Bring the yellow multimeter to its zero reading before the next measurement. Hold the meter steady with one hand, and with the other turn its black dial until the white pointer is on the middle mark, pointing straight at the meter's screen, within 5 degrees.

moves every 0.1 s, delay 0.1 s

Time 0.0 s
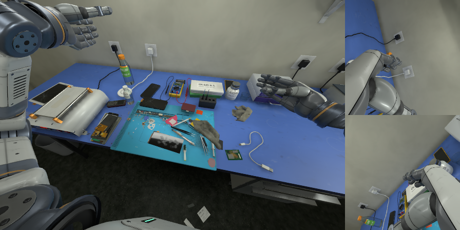C549 R574553331413500550549518585096t515488623i521606624m504606625r487607622l472604602e600588230 L448517355556504582579467448096t515512623i521394624m504394625r487393622l472396602e402559287

hold
Rm500498500
Ri498500500m500481499r500489501l500498501
Ri496500500m500456485r500458494l502476507
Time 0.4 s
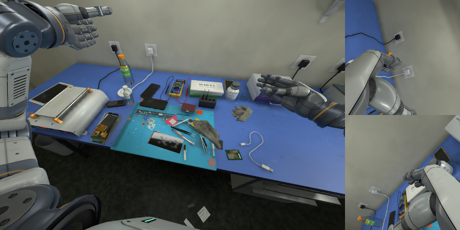C549 R574553331413500550549518585096t515488623i521606624m504601625r487604622l472604603e600588230 L448517355556504582579467448096t515512623i521394624m504394625r487393622l472396602e402559287

Ri495500500m502445462r502437467l506446496
Rm502459456r503449447l507439468
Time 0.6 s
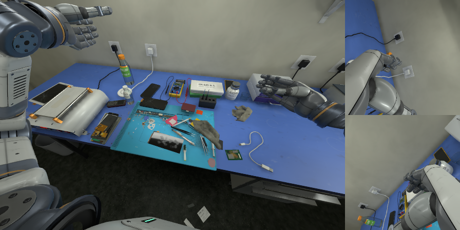C549 R574553331413500550549518585081t515488623i517606624m504561609r488563614l474577609e600588230 L448517355556504582579467448096t515512623i521394624m504394625r487393622l472396602e402559287

Ri498500500m502482469r502477457l505461455
Rl501489465
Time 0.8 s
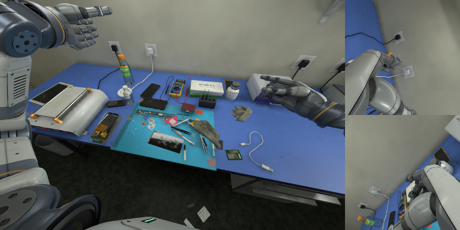C549 R574553331413500550549518585071t515488623i516604624m506544581r490540574l479538577e600588230 L448517355556504582579467448096t515512623i521394624m504394625r487393622l472396602e402559287

Rm500499494r500500496l500500486
Rm500500495r500500498l500502495
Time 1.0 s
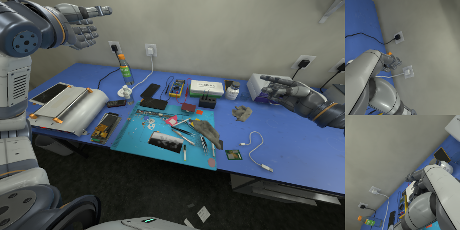C549 R574553331413500550549518585072t515488623i516605624m506543578r490540571l478538563e600588230 L448517355556504582579467448096t515512623i521394624m504394625r487393622l472396602e402559287

Rr500500498l500501497 Lm500502500
Rr500500498 Li498500500m500519499r500511501l500502501
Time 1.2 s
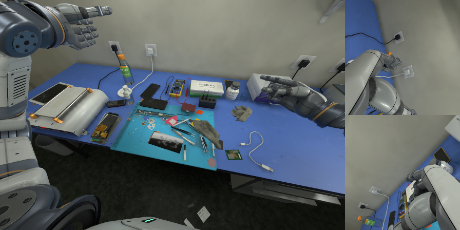C549 R574553331413500550549518585072t515488623i515605624m506544574r490540569l478539561e600588230 L448517355556504582579467448096t515512623i521394624m504394625r487393622l472396602e402559287

Rr500500498 Li496500500m500544485r500542494l502524507
Rr500500498l501500499 Li495500500m502555462r502563467l506554496
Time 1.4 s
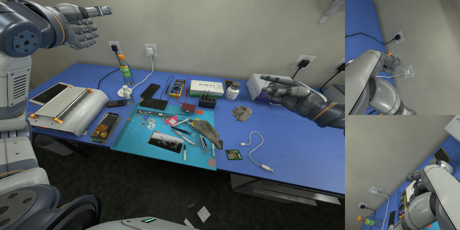C549 R574553331413500550549518585072t515488623i515605624m506544574r490540568l478539561e600588230 L448517355556504582579467448092t515512623i519394624m504416623r487410622l472402605e402559287

Lm502541456r503551448l507561468
Li498500500m502518469l505539455
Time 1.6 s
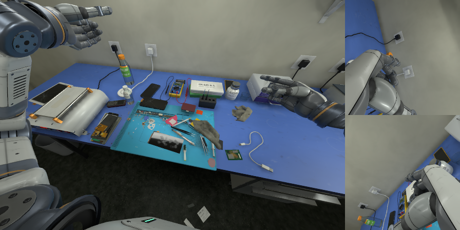C549 R574553331413500550549518585072t515488623i515605624m506544574r490540567l479539560e600588230 L448517355556504582579467448073t515512623i516395624m505452591r489457591l477450598e402559287

Rr500501499 Ll501511465
Lm500501494l500500486
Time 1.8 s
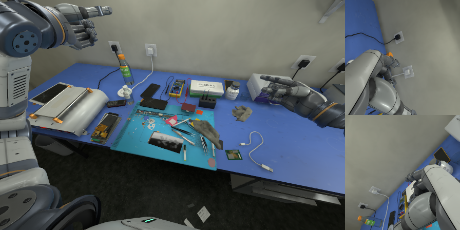C549 R574553331413500550549518585072t515488623i515605624m506544574r490540567l479539560e600588230 L448517355556504582579467448071t515512623i516395624m506457579r490460571l479462566e402559287

Lm500500495r500499495l501500495
Re503496498 Ll501499496
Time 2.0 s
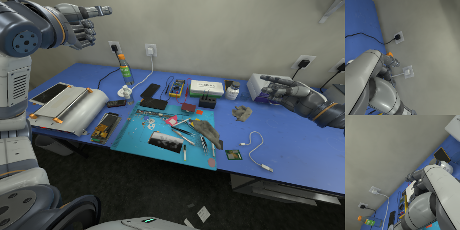C549 R574553331413500550549518585072t515488623i515605624m506544574r490540566l479539560e600588230 L448517355556504582579467448072t515512623i515395624m506457576r490460569l479462563e402559287

Re507491494 Ll500499497
Re509487492
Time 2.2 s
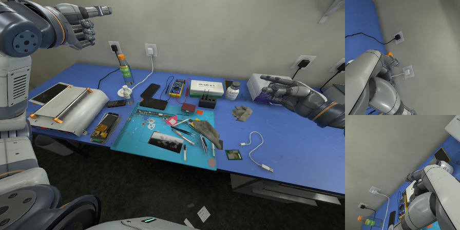C549 R574553331413500550549518585072t515488623i515605624m506544574r490540566l479539560e602586229 L448517355556504582579467448072t515512623i515395624m506457574r490460566l479461560e402559287

R499499501500500502500t500508502i500493502e509486493 L501501501500500501500t500492502i500507502
R498496502500499507500t500512501i500489501e506490497 L503502503501502503500t500488501i500511501
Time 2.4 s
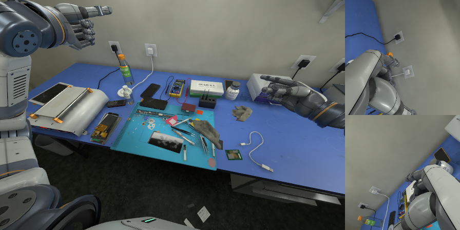C549 R573553331413499550549519585070t515489623i515604624m506544574r490540566l479539560e604583227 L448517355556504582579467448069t515511623i515396624m506457574r490460566l479461560e402559287

R496492504500499513500t500511501i500488501 L506503506501504506500t500489501i500512501
R495488506499499519500t500511500i500488500 L509504508502505509500t500489500i500512500
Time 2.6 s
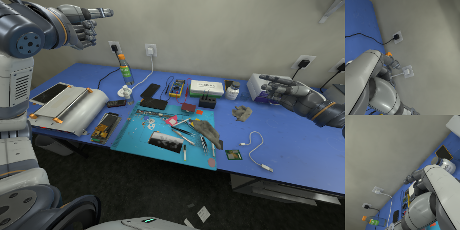C549 R573551332413491549546523586055t515499625i516594625m506544574r490540566l479539560e604583227 L450518356559506581579471445055t515501625i516406625m506457574r490460566l478461560e402559287

R495487508498498523500t500511500i500488500 L511505510503506510500t500489500i500512500
R495485509498497527500t500512500i500488500 L513507512503507512500t500488500i500512500
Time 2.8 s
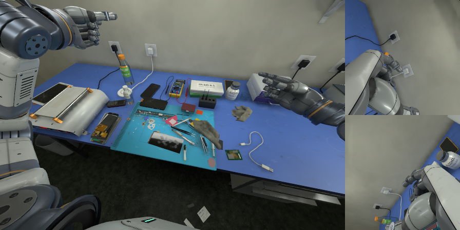C549 R572548334415477548540532586046t515505625i516587626m506544574r490540566l479539560e603585230 L452519358562509578578478441045t515495625i516413626m506457574r490460566l478461560e403560287

R495484510498497531500t500511500i500488500 L515509513503508514500t500489500i500510500
R496483512496496536500t500510500i500488500 L517510514503509516500t500492500i500505500
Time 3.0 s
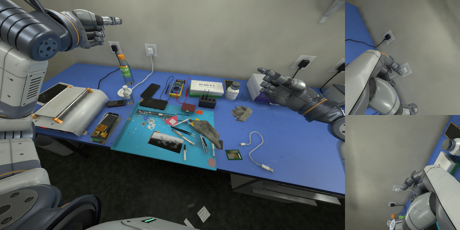C549 R571543336422459547529541586035t515512625i516580625m506544574r490540566l479539560e601587233 L456521361565514575576488436035t515488625i516420625m506457574r490460566l478461560e403561287

R498484513495495539500t500509500i500488500 L518511516504510517500t500498500i500503500
R500486513495494538500t500509500i500489500 L518511516504510517500t500498500
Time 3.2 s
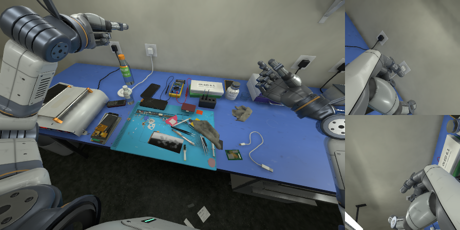C549 R571539339435439546512551585025t515518625i516572626m506543574r490540566l479539560e599590237 L460523364568521570572499430030t515485625i516422625m506457574r490460566l478461560e404561288

R500488514495493538500t500509500i500495500 L518513516504510518500t500497499i500506499r500500499
R500491515494492538500t500504500 L518512515504510518500t500500499i500501500r500501500
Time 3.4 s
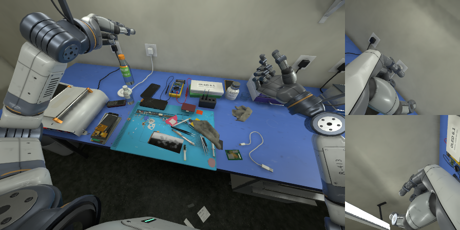C549 R572535342453425545492555583017t515523625i516567626m506543574r490540566l479539560e596592240 L464527367570529565566511425028t515484624i516424625m506457574r490460566l478461560e405562289

R501494515493491539500t500512497i501486496m500500499r500500498l500500499 L518513515504510517500t500499500r500501500
R501496516493491539500t500505500i500497500m500500501r500500499l500499500 L518513515504511517500r500500501
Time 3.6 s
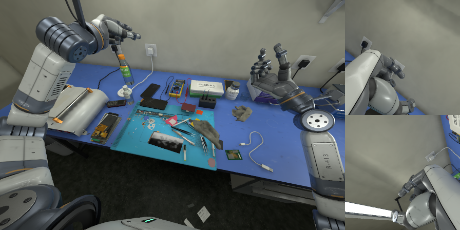C549 R573534345473416547471554579012t515527624i516564625m506543574r490540566l479540560e594593244 L468530371571536561558521421028t515484624i516424625m506457574r490460566l478461560e407562291

R500499517493491538500t501514496i501487496m500500499r500500499l500500499 L518514515504511518500
R499502517493490538500t500497501i499506502m501500500 L518514515504510518500r500499500
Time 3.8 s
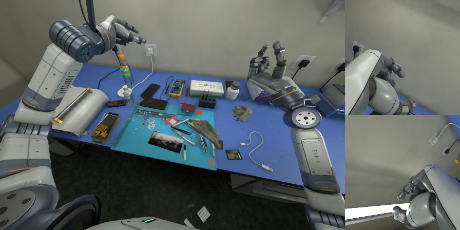C549 R574533349495414550451546574004t515532623i516559624m506543574r490540565l479539559e593593247 L472533374570544556547531417028t515483624i516424625m506457574r490460567l478461560e408562293

R498505517493489537500t500497501i499505501m500500501r500500501l501500500 L518514514504510517500
R497508518492489537500t499494502m500500501l500500501 L517515514504510517500
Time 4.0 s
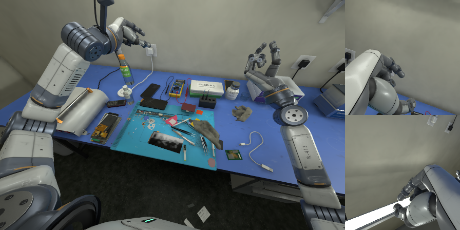C549 R574534353515418555434533567007t515531624i516561625m507543574r490540565l479539559e592593250 L476537377568552552536538415028t515483624i516424625m506457574r490460566l478461560e411562295

R495510519492489536500 L517516514504510518500
R492512519492489536500 L518516513504510518500
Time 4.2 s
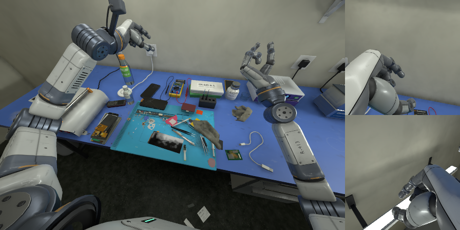C549 R574537357532428562422517560009t515529624i515564625m506543575r490540566l479539560e592591252 L479540380564559549524545414028t515483624i516424625m506457574r490459566l478461560e413562297

R489514519491488536500 L517516513504510517500
R488515518491488535500 L517517513504510517500
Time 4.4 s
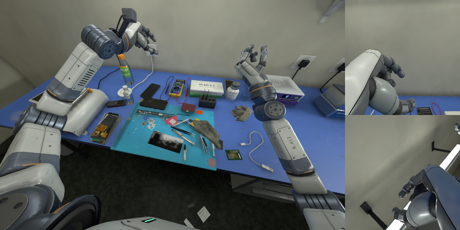C549 R572540362544443569415497552010t515529624i515564625m506543575r490540566l478539560e590591256 L483544383560566545511550414028t515483624i516424625m506457574r490459566l478461560e415561299

R485517517491489535500 L517517512504510518500
R482519517491490535500 L517518512504510518500
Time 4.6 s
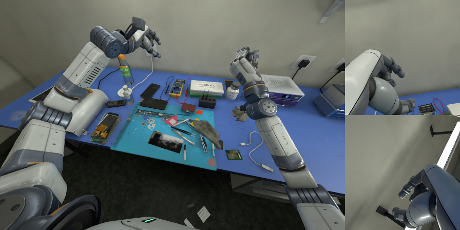C549 R569545366551461577414477546010t515529624i515564625m506543575r490540566l478539560e587592259 L486548386554573543497553415028t515483624i516424625m506457574r490459566l478461560e419560302

R479520517491490534500 L516518512504510518500
R477521516491490534500 L516519512504510518500
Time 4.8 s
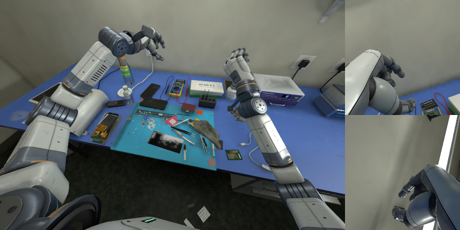C549 R565550370553480583419458542010t515529624i515564625m506543575r490540566l478539560e582594262 L490553388547578541484553417028t515483624i516424625m506457574r490459566l478461560e422559304

R475521514490490534500 L516519512504510517500
R473522512490491534500 L516520511504510517500
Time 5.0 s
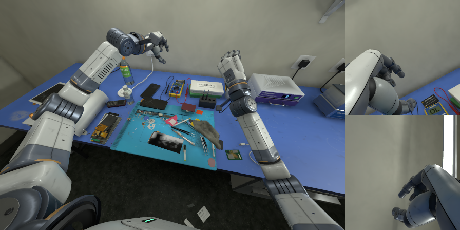C549 R559556374549500587430441540010t515529624i515564625m506543575r490540566l478539560e576596265 L493557391539583540470553420028t515483624i516424625m506457574r490459566l478461560e426558307

R472522511490492532500 L515520511504510518500
R470523509489493532500e477505508 L515520511505511518500
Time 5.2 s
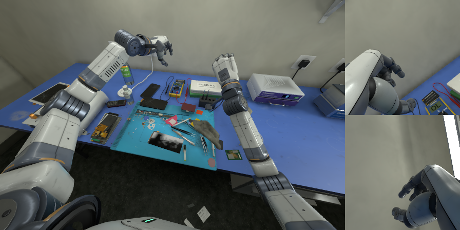C549 R553561376541518589443429541010t515529624i515564625m506543575r490540566l478539560e570598267 L496562393531586540457550425028t515483624i516424625m506457574r490459566l478461560e430557309

R468523507488493531500 L515521510504511518500e519492508
R467523505488494530500e479502506 L514521509504510517500
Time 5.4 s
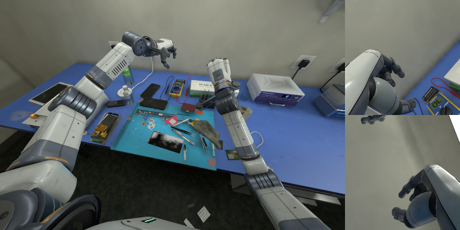C549 R545567378531535589459421545010t515529624i515564625m506543575r490540566l478539560e565598269 L499567396522589540445545430028t515483624i516424625m506457574r490459566l478461560e434555311

R466524504488495530500e484500506 L513521509505510517500
R465523502487496529500e491498507 L513523509504510518500
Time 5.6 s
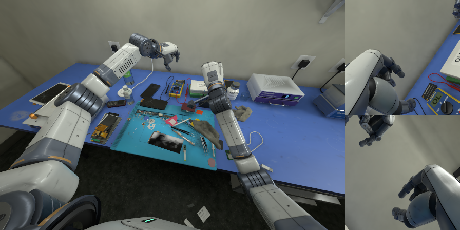C549 R537573378517549586476418552010t515529624i515564625m506543575r490540566l478539560e561599270 L501572398514590541434540436028t515483624i516424625m506457574r490459566l478461560e439554312

R467522499487497528500e494497507 L513522508504510517500
R469521497488498525500e494497505 L512521507504509516500
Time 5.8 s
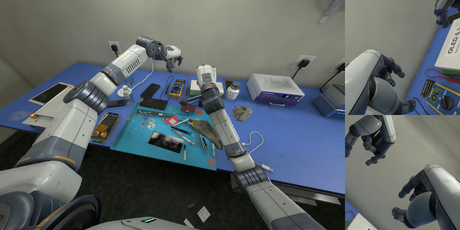C549 R529578378504559580493420559010t515529624i515564625m506543575r490540566l478539560e560598271 L504576400505590543425532443028t515483624i516424625m506457574r490459566l478461560e445554314

R473520496489499522500e495497504 L509520506504508515500
R477517496490499518500e496498503 L508517505503507512500
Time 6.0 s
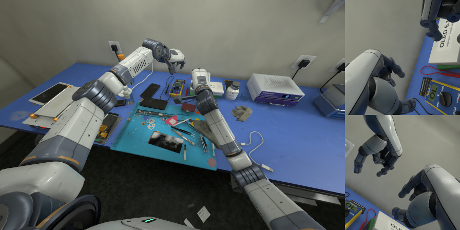C549 R523583377493566575505425566010t515529624i515564625m506543575r490540566l478539560e558597272 L506581401498589545418524448028t515483624i516424625m506457574r490459566l478461560e449553314

R480514495491499515500e497498503 L507514504502506510500
R484511496493500512500e499497503 L505511503502505508500
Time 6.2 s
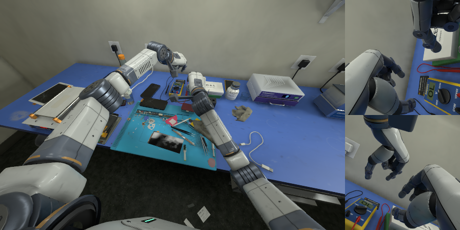C549 R518586376485569570513431571010t515529624i515564625m506543575r490540566l478539560e557597273 L507584402493588547414519453028t515483624i516424625m506457574r490459566l478461560e453553314

R489508497495501508500e501497503 L504509502502504506500
R495505498497500504500 L502505501501502503500
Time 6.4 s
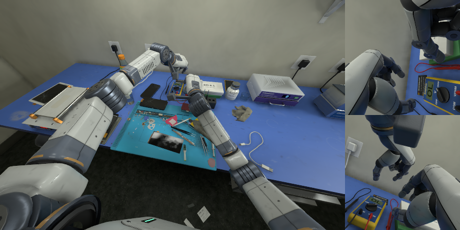C549 R515588375481571568519435573010t515529624i515564625m506543575r490540566l478539560e557597274 L508586403490587548412515456028t515483624i516424625m506457574r490459566l478461560e456553315

L500501501500500501500
hold
